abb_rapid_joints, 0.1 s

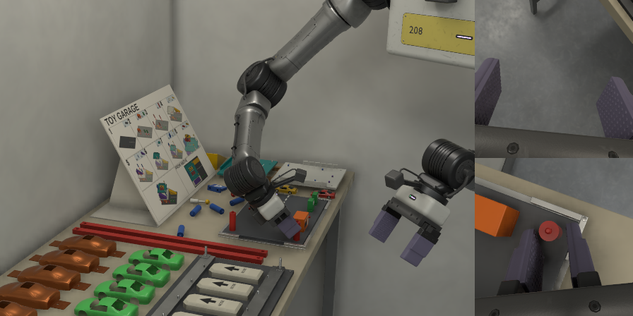R joints 30 37 -68 82 85 -82 -116, 336 -191 45, -56 32 -76, 49 87 0, 25. L joints -1 6 -6 116 13 -80 -11, 465 198 181, 54 -19 -82, -34 -94 0, 94. Torso joints 582. Base. Camera 1451 893 724, -62 -72 -31, -76 65 2
T_ROB_R: MoveAbsJ [30.3,36.9,-68.0,82.1,84.6,-82.5,-116.3], vmax, fine, tool0;
T_ROB_R: g_MoveTo 25.5;
T_ROB_L: MoveAbsJ [-0.8,6.4,-5.5,115.9,13.3,-80.0,-10.5], vmax, fine, tool0;
T_ROB_L: g_MoveTo 94.0;
Set_torso [581.9];
Set_base [0.0,0.0,0.0];

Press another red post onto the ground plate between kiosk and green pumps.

T_ROB_R: MoveAbsJ [30.8,39.3,-67.1,87.1,85.2,-83.6,-113.0], vmax, fine, tool0;
Set_base [0.0,0.2,0.0];
